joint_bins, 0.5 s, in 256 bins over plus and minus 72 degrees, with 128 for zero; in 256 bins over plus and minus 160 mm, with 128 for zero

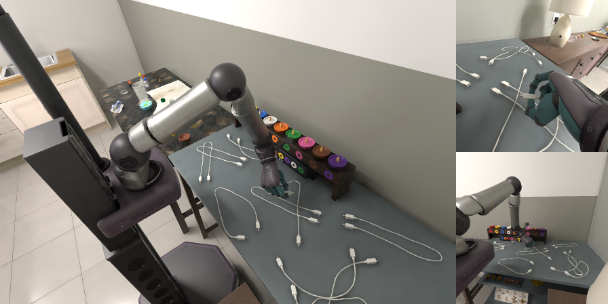R joints 24 64 21 95 103 -74 20, 473 -234 57, 24 -46 -86, -80 -60 10, 1, tips 18 35 107, 24 57 109, 7 45 62, -10 43 56, -22 42 51. Torso joints 776. Base. Camera 46 -650 801, 35 67 -65, 82 -55 -13

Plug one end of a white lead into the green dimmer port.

118 125 118 148 75 145 133 1 129 129 128 129 127 127 128 128 128 128 128 128 128 128 128 128 128 128 128
